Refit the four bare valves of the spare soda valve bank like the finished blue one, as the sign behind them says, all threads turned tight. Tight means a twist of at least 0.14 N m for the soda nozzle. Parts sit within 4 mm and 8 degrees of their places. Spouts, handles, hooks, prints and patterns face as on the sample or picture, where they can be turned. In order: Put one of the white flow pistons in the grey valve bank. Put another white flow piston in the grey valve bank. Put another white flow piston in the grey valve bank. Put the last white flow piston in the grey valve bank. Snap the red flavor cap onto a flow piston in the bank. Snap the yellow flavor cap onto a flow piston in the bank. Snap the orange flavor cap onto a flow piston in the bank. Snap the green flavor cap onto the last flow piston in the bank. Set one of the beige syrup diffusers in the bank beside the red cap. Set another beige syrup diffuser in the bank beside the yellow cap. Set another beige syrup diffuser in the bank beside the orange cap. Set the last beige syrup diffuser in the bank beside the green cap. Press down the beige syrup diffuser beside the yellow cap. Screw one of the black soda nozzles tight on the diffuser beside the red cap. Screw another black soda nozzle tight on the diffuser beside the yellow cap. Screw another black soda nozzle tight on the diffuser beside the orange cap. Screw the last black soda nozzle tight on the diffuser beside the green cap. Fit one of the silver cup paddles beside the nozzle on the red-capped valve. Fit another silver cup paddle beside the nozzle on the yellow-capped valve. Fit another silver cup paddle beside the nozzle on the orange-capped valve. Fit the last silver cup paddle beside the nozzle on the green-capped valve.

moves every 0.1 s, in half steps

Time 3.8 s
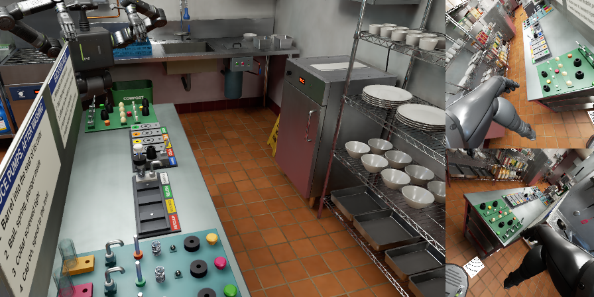C530 R285605749500600500559500419096t515488623i521606624m504606625r487607622l472604602e204577731 L374607761500600500441500581096t515512623i521394624m504394625r487393622l472396602e395590844

R500498500 L500498500
B500501499
B501504497
B502509494
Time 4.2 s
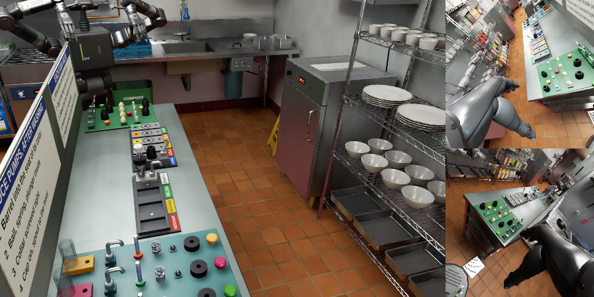C530 R285605750500600500558500419096t515488623i521606624m504606625r487607622l472604602e205577732 L374606760500600500442500581096t515512623i521394624m504394625r487393622l472396602e396590843

B502514491
B503518487
B504522484
B505527481
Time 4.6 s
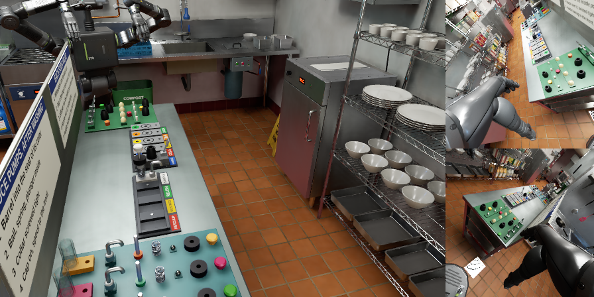C530 R290605753500600500555500417096t515488623i521606624m504606625r487607622l472604602e208577737 L379606760500600500445500583096t515512623i521394624m504394625r487393622l472396602e403590842

B506531478
B507534475
L504500502 B508538473
B508542471
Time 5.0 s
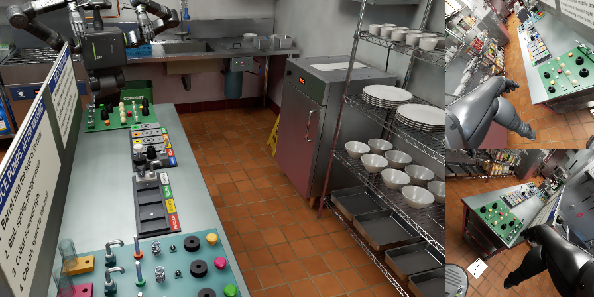C530 R297605758500600500550500413096t515488623i521606624m504606625r487607622l472604602e215577749 L387606759500600500450500587096t515512623i521394624m504394625r487393622l472396602e418590839

B509545468
B510549465
B511552463
B512555461
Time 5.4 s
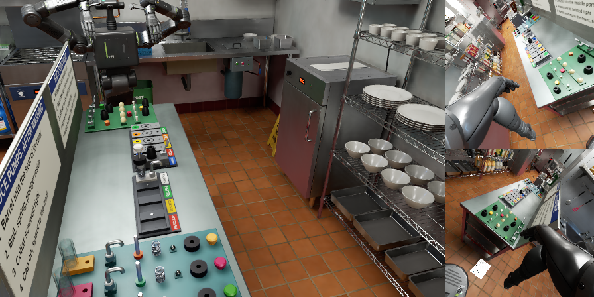C530 R311605765500600499539500408096t515488623i521606624m504606625r487607622l472604602e227577763 L400606756500600500461500592096t515512623i521394624m504394625r487393622l472396602e438590833

B512557459
B513560457
B513563455
B514564454
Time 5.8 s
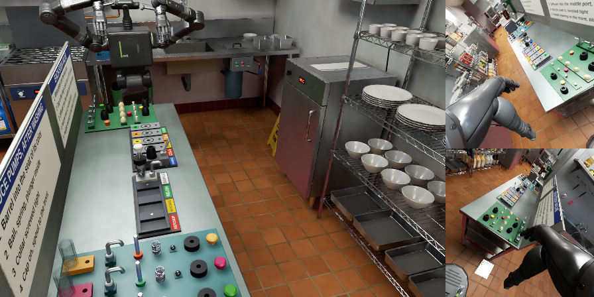C530 R328605771500600500527500404096t515488623i521606624m504606625r487607622l472604602e244577780 L415606751500600500473500596096t515512623i521394624m504394625r487393622l472396602e461590823

B514565454
B515567453
B515568451
B515568451
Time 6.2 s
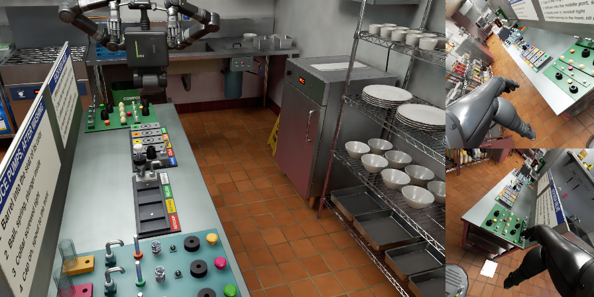C530 R347605776500600499513500401096t515488623i521606624m504606625r487607622l472604602e265577796 L431606743500600500487500599096t515512623i521394624m504394625r487393622l472396602e486590807

R501500498 B515569450
B516570450
B516570450
B515569451
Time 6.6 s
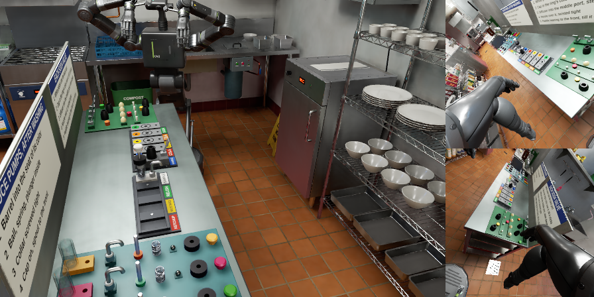C530 R368605777500600500498499400096t515488623i521606624m504606625r487607622l472604602e289577810 L445606733500600500502500600096t515512623i521394624m504394625r487393622l472396602e510590788

B515569451
B515568451
B514566452
B514565453
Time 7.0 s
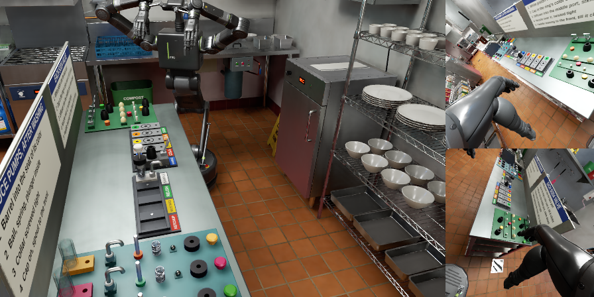C530 R387605776500600500484500401096t515488623i521606624m504606625r487607622l472604602e314577819 L458607720500600500516500599096t515512623i521394624m504394625r487393622l472396602e529590766

B514563455
B513562456
B512560458
B512558459
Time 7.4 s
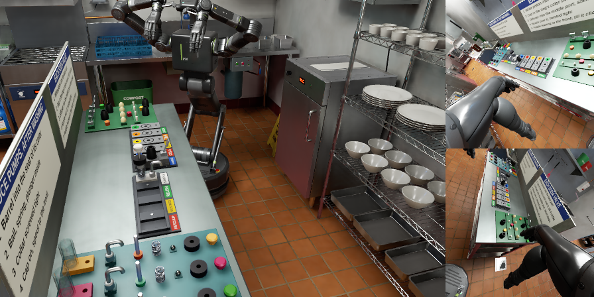C530 R403605772500600500473500404096t515488623i521606624m504606625r487607622l472604602e338577825 L466607709500600500527500596096t515512623i521394624m504394625r487393622l472396602e545590743

B512554461
B511551464
B510548466
B509545468
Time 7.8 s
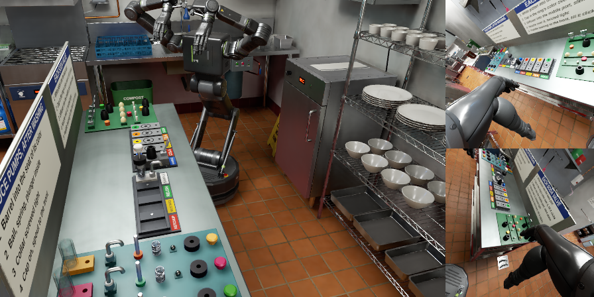C530 R419605767499600500461500408096t515488623i521606624m504606625r487607622l472604602e359577827 L474607696500600500539500592096t515512623i521394624m504394625r487393622l472396602e555590723

B508541471
B507538473
B507534475
B506530479
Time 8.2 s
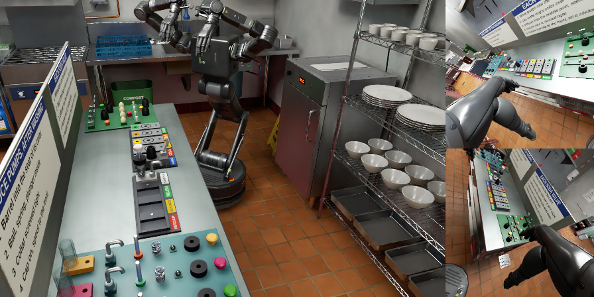C530 R428605762499600500454500411096t515488623i521606624m504606625r487607622l472604602e374577827 L478607688500600500546500589096t515512623i521394624m504394625r487393622l472396602e561590708

B505526482
B504521485
B503517488
B502512491
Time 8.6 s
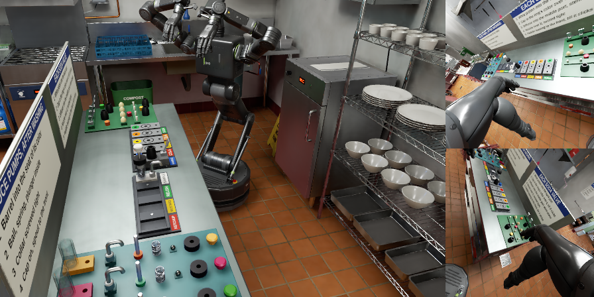C530 R433605759499600500450500413096t515488623i521606624m504606625r487607622l472604602e383578826 L480607683500600500550500587096t515512623i521394624m504394625r487393622l472396602e564590698

B501508494
hold
B503503499
B508507500
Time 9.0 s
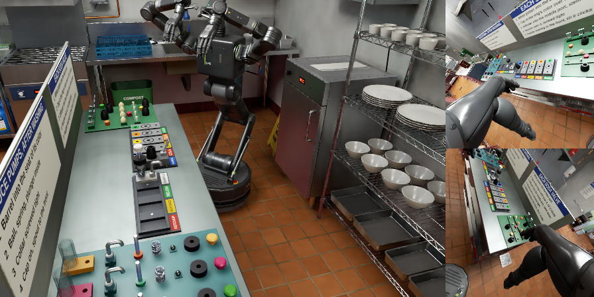C530 R434605759499600500450499414096t515488623i521606624m504606625r487607622l472604602e385577826 L480606683500600500550500586096t515512623i521394624m504394625r487393622l472396602e565590696

B514513500
B520519500
B526524500
B531529500
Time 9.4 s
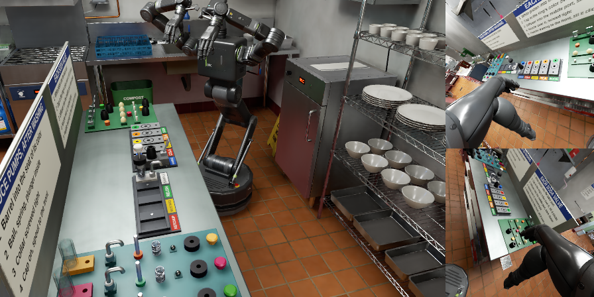C530 R437605747500600500450499414096t515488623i521606624m504606625r487607622l472604602e387577815 L483606670500600500550500586096t515512623i521394624m504394625r487393622l472396602e567590685

B536534500
B541538499
B544541499
B547544500
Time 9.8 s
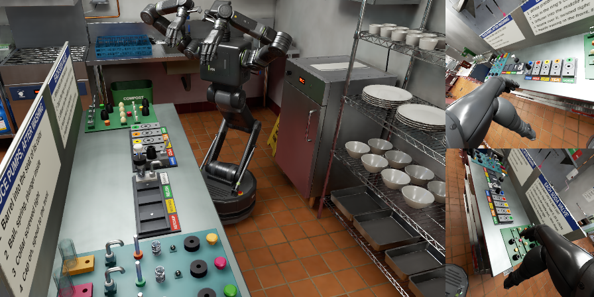C530 R441605727500600500449499414096t515488623i521606624m504606625r487607622l472604602e392577793 L487606650500600500550500586096t515512623i521394624m504394625r487393622l472396602e572590663

B550546500
B552548500
B553549500
B553549500
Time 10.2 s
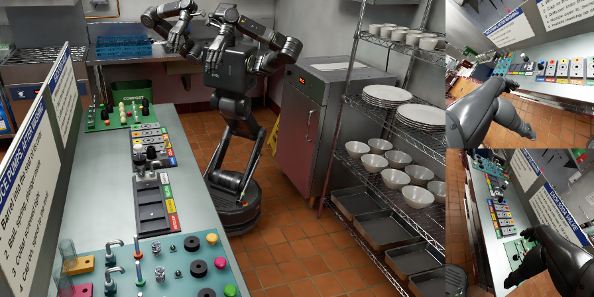C530 R449605693500600500450500414096t515488623i521606624m504606625r487607622l472604602e399577764 L495607616500600500550500586096t515512623i521394624m504394625r487393622l472396602e578590634

B552549499
B550547499
B549546500
B547543500
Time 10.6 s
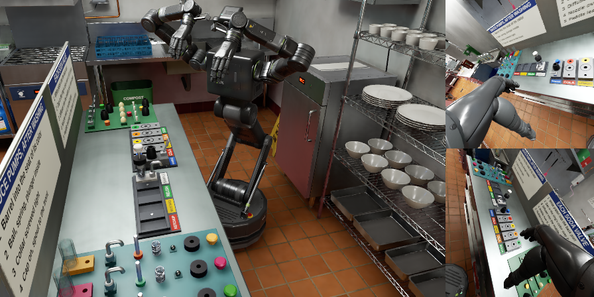C530 R455605664500600500449500414096t515488623i521606624m504606625r487607622l472604602e405577735 L501607588500600500551500586096t515512623i521394624m504394625r487393622l472396602e585590604

B543540500
B538536499
B533531500
B529526500
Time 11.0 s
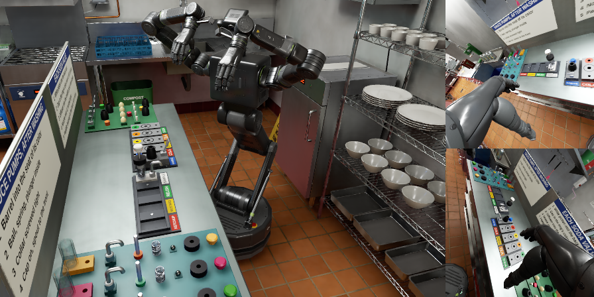C530 R460605643499600500449500414096t515488623i521606624m504606625r487607622l472604602e411577713 L506607566500600500551500586096t515512623i521394624m504394625r487393622l472396602e590590582

B523521500
B517516499
B511510500
hold
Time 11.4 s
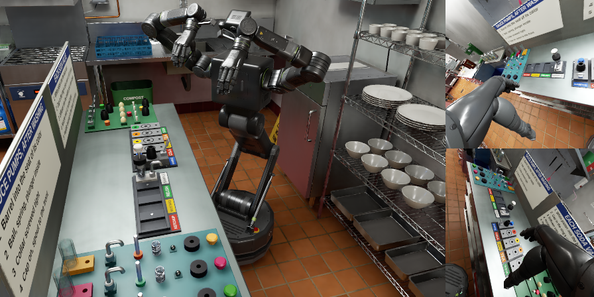C530 R462605634499600500449500414096t515488623i521606624m504606625r487607622l472604602e413578702 L508607557500600500551500586096t515512623i521394624m504394625r487393622l472396602e592590571

hold
hold
hold
hold
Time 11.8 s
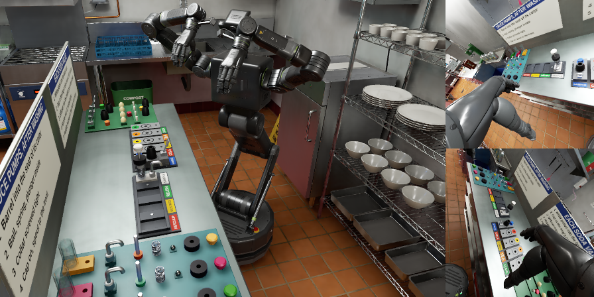C530 R462605636500600500449499414096t515488623i521606624m504606625r487607622l472604602e413577702 L507606559500600500551500586096t515512623i521394624m504394625r487393622l472396602e592590571

hold
hold
hold
hold
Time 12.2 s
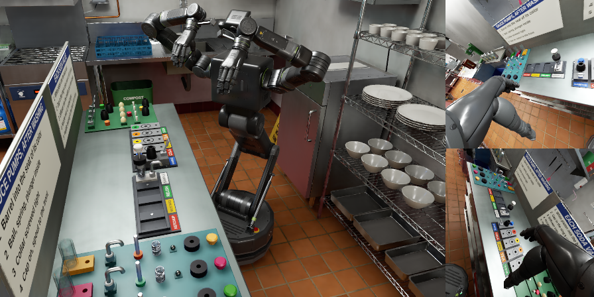C530 R462605635500600500449500414096t515488623i521606624m504606625r487607622l472604602e413577702 L508607558500600500551500586096t515512623i521394624m504394625r487393622l472396602e592590571

hold
Rr500499500
Ri501500500m501500500r500482501l500495503
Ri502500500r501452490l503467506
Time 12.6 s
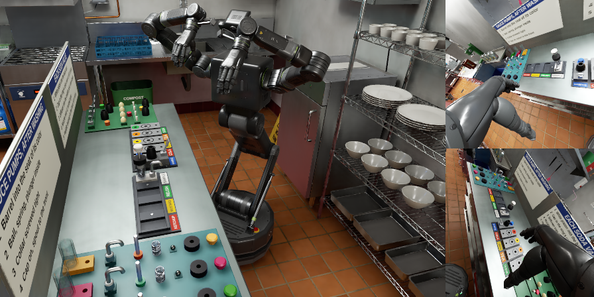C530 R462605635500600500449500414096t515488623i522605624m504606625r488594623l472600605e413577702 L507607558500600500551500586096t515512623i521394624m504394625r487393622l472396602e592590571

Ri502500500m502500500r502439461l507440489
Rr502458450l507444459
Rl502473455
Rr501498482l501496474
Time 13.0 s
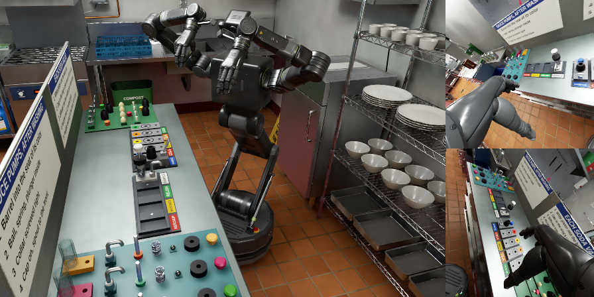C530 R462605635500600500449500414096t515488623i523606624m506606625r490540572l478538566e413577702 L507607558500600500551500586096t515512623i521394624m504394625r487393622l472396602e592590571

hold
Rr500500495l500501496
R502500501501500498500r500500498l500501497
R504504500501500492500l500500498
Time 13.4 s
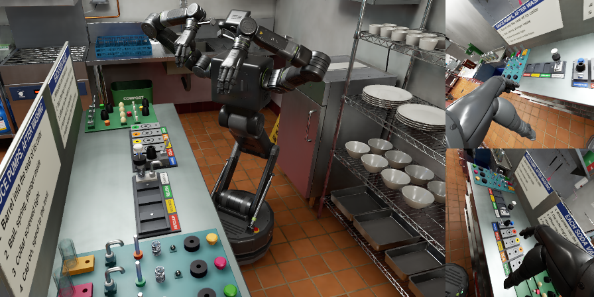C530 R462605635501600500449501414096t515488623i523606624m506606625r490540566l478539561e413577702 L507607558500600500551500586096t515512623i521394624m504394625r487393622l472396602e592590571

R511510501503500484500l501500499
R517514501504502476500
R523518502507502466500
R530518503509504456500
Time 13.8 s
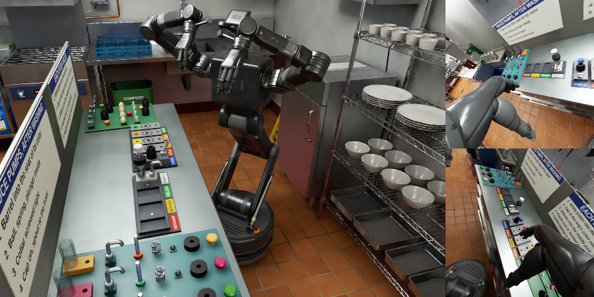C530 R467609635521598504450514415096t515488623i523606624m506606625r490540566l479539560e410581702 L508607558500600500551500586096t515512623i521394624m504394625r487393622l472396602e592590571

R536516503511506446500
R542512504514510436500
R544504505518514427500
R543492507523518420500
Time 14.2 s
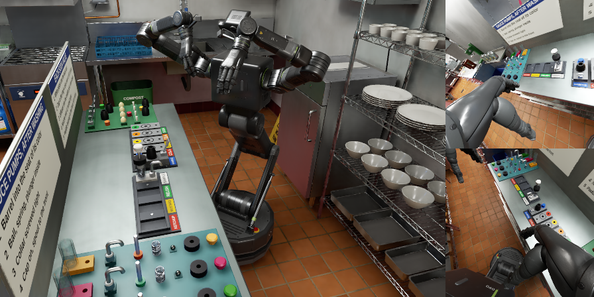C530 R477610637564576510458546422096t515488623i523606624m506606625r490540566l479539560e405590702 L507607558500600500551500586096t515512623i521394624m504394625r487393622l472396602e592590571

R540476503527522411500
R531460499532528405500
R517446492538532398500
R497434483544536393500
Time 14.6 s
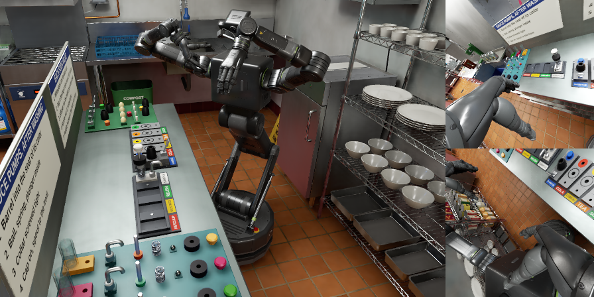C530 R484599636599514504490583444096t515488623i523606624m506606625r490540566l479539560e399603707 L507607558500600500551500586096t515512623i521394624m504394625r487393622l472396602e592590571

R470426469553540388500
R437424456560544382500e492572542
R404434445566546380500e496572551
R370454438570546376500
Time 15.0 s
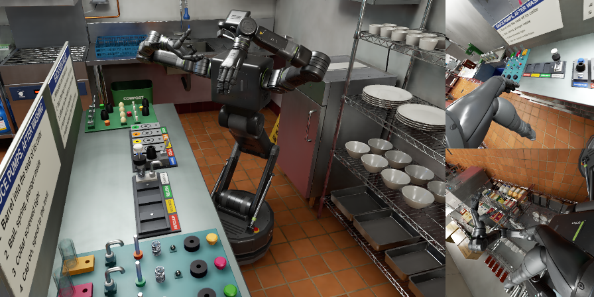C530 R472583626580449469544586473096t515488623i523606624m506606625r490540566l479539560e397617716 L507607558500600500551500586096t515512623i521394624m504394625r487393622l472396602e592590571

R338482435573548373500
R315520438577548370500
R301560449575548369500
R298598470573548368500
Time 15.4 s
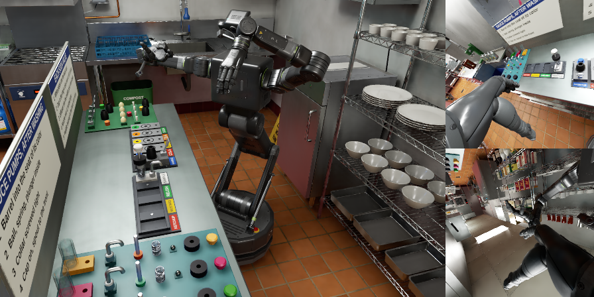C530 R425588610490447416596517478096t515488623i523606624m506606625r490540566l479539560e401626730 L507607558500600500551500586096t515512623i521394624m504394625r487393622l472396602e592590571

R315618495569546369500
R357600519557540370500
R404564533542532379500
R430544538534532392500
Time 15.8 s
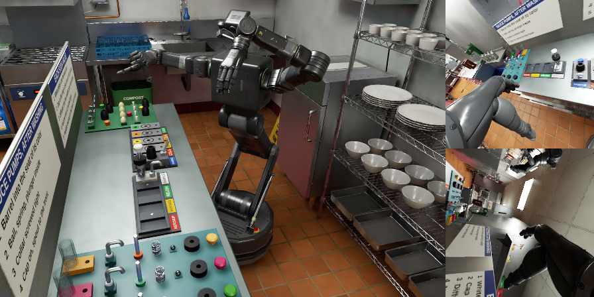C530 R396610615447514416569449448096t515488623i523606624m506606625r490540566l479539560e408628742 L507606558500600500551500586096t515512623i521394624m504394625r487393622l472396602e592590571

R431546541533538414500
R432552548533540432500
R438554555531540442500e513506519
R450558561531538446500
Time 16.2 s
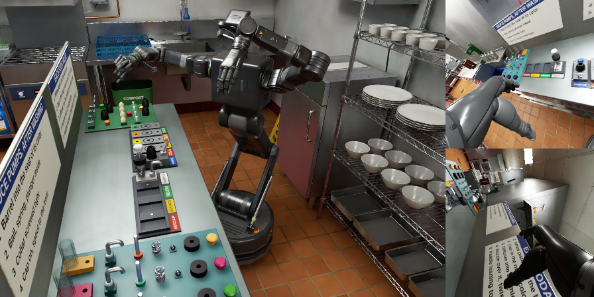C530 R382623626445559441521441422096t515488623i523606624m506606625r490540566l479539560e412627748 L507606558500600500551500586096t515512623i521394624m504394625r487393622l472396602e592590571

R465558563530536448500
R479556565531534451500
R492550565528530453500e510504511
R501546564527528455500e510504511
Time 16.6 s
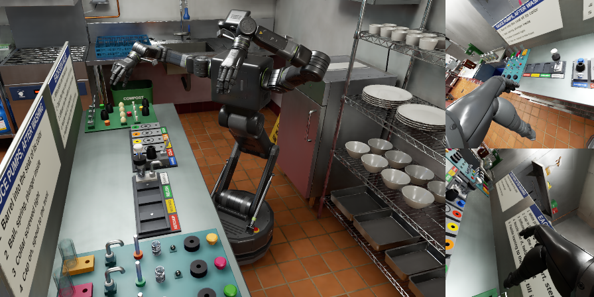C530 R378636641461586467483458411096t515488623i523606624m506606625r490540566l479539560e415627751 L507607558500600500551500586096t515512623i521394624m504394625r487393622l472396602e592590571

R507540562525524459500e508506510
R513534559524522462500
R517528554522520466500
R520524549520516470500
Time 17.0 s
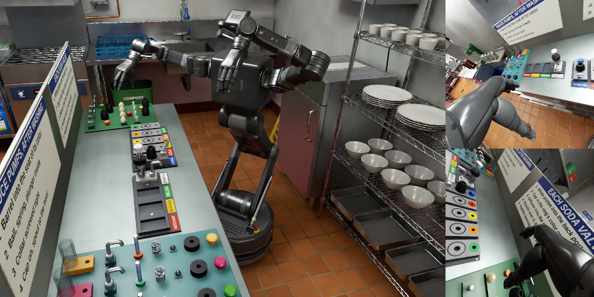C530 R381644654482597487460480411096t515488623i523606624m506606625r490540566l479539560e417628754 L507606559500600500551500586096t515512623i521394624m504394625r487393622l472396602e592590571

R520518542519514473500
R518514537514512478500e505504504
R517510530512510483500e505504504
R515506525510506487500e503506503
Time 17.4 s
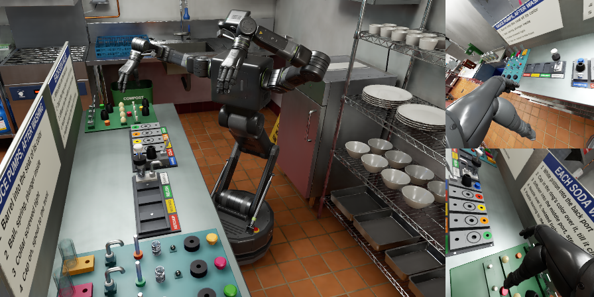C530 R385647662495600496451494413096t515488623i523606624m506606625r490540566l479539560e418628755 L507607558500600500551500586096t515512623i521394624m504394625r487393622l472396602e592590571

R512502517507504490500
R507500508505502494500
R504500502
hold
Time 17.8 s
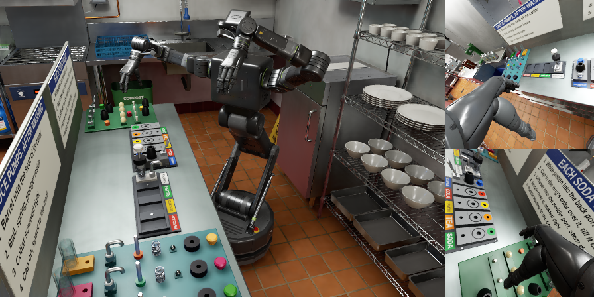C530 R387648665500600500450500414096t515488623i523606624m506606625r490540566l479539560e418628755 L507606559500600500551500586096t515512623i521394624m504394625r487393622l472396602e592590571

hold
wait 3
R502496495
hold
hold
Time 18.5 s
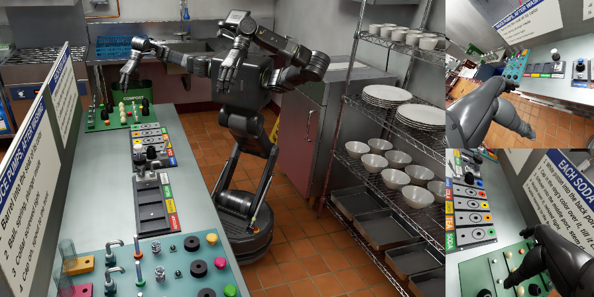C530 R387648664500600500450500414096t515488623i523606624m506606625r490540566l479539560e418628755 L507606558500600500551500586096t515512623i521394624m504394625r487393622l472396602e592590571

hold
R503514499t500504501i500493501m500496500
R503532499t500510501i500487501m500490500
R503550499t500511501i500486501m500488500
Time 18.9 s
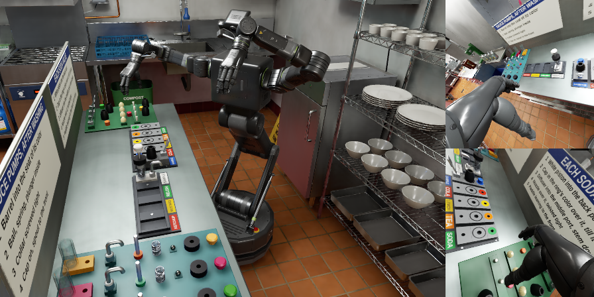C530 R387652664500600500450500414087t515495624i523595626m506599625r490540566l479539560e419628756 L507606558500600500551500586096t515512623i521394624m504394625r487393622l472396602e592590571

R503564499t500513500i501489500m500488500
R503580499t500512500i501489500m500488500
R503590497t500512500i500489500m500488500
R503590497t500513500i500489500m500488500e509500509
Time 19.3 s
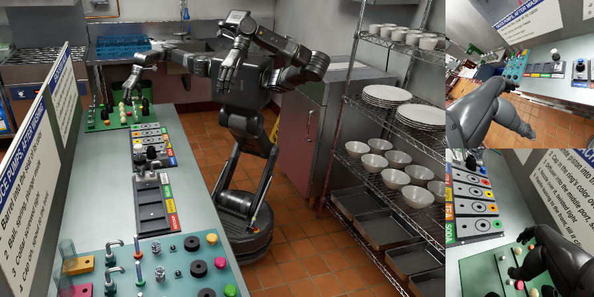C530 R387670664500600500450500413057t515510624i524580626m506583625r490540566l479539560e422627759 L507606559500600500551500586096t515512623i521394624m504394625r487393622l472396602e592590571

R501580498t500511500i500488500m500488500e505502504
R501562498t500510500i500487500m500488500e503500503
R501546498500502500500t500509500i500494500m500488500
R503522499t500509500i500495500m500495500
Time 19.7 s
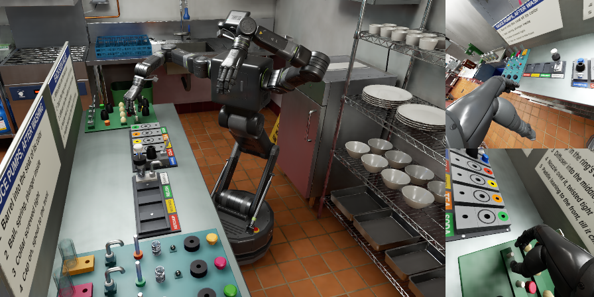C530 R387682664500600500449500414030t515523624i524568626m506568626r490540566l479539560e423627759 L507606558500600500551500586096t515512623i521394624m504394625r487393622l472396602e592591571

Rt500503500m500496500
R501498498t500504500
Rt500503499i499497499m500497499r500500499l500500499
R501500498t500502500i500499500m500499500r500501500
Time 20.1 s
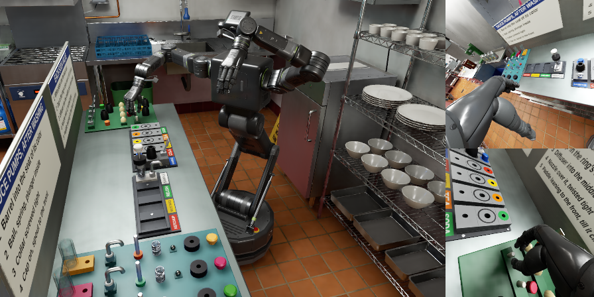C530 R387683664500600500449500414023t515528624i524565626m506566625r490540566l479539560e423627759 L507606559500600500551500586096t515512623i521394624m504394625r487393622l472396602e592591571

R503514499
R503528497i500501500
R503530497
R501524498
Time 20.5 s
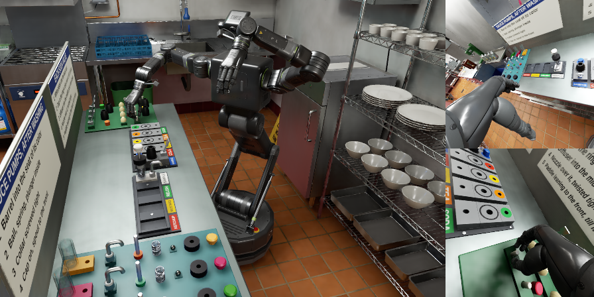C530 R387688664500600500449500414022t515528625i523565625m506566625r490541566l479539559e422626759 L507606558500600500551500586096t515512623i521394624m504394625r487393622l472396602e592591571

R501514498
hold
hold
Rt500503500i500498500m500497500
Rt500506500i500495500m500495500
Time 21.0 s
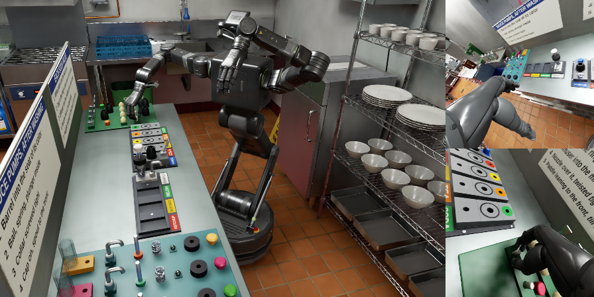C530 R387689664500600500449500414019t515529625i523564625m506564626r490541566l479539559e422626759 L507606558500600500551500586096t515512623i521394624m504394625r487393622l472396602e592591571

Rm500495500
Rt500505500i500495500m500494500
Rt500505500i500495500m500495500
Rt500505500i500495500m500494500
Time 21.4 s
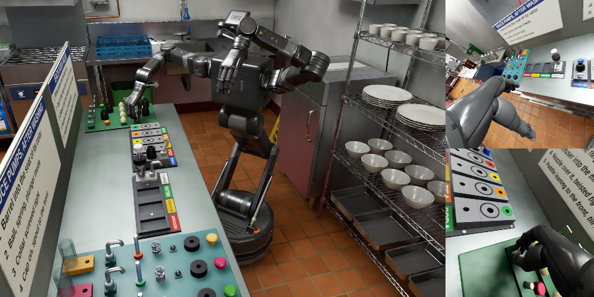C530 R387689664500600500449500414007t515536625i524558626m506557626r490541566l479539559e422626759 L507606558500600500551500586096t515512623i521394624m504394625r487393622l472396602e592591571

Rt500505500i500495500m500494500
Rt500500499i500500499m500494500
Rt500506498i499497499m500499499r500500499
Rt501511496i499496498m500498497r500500497l500500498
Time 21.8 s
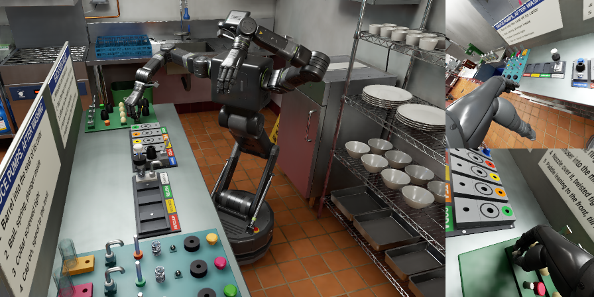C530 R387689664500600500449500414004t515536625i524557626m506554626r490541566l479539559e422626759 L507606558500600500551500586096t515512623i521394624m504394625r487393622l472396602e592591571

R501496498t500509498i499496499m500500498
R501484498t500507498m500498498r500500497l501500497
R502468495r500500497
R507456475t501506498r500500497l500500498
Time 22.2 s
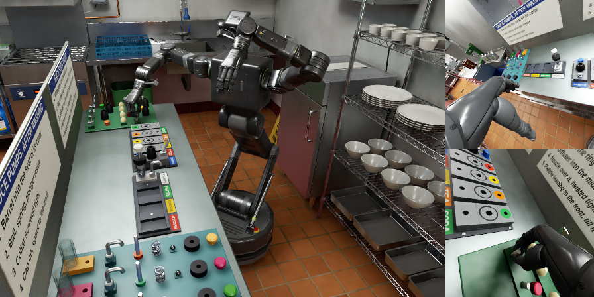C530 R387685664500600500449500414004t515537624i524557626m506555625r490540562l479539556e422626759 L507606559500600500551500586096t515512623i521394624m504394625r487393622l472396602e592591571

R513454453
R520460423m500497499r500501498l500501498
R524468403r500501498
R527476392t501507498i499495498l500501498
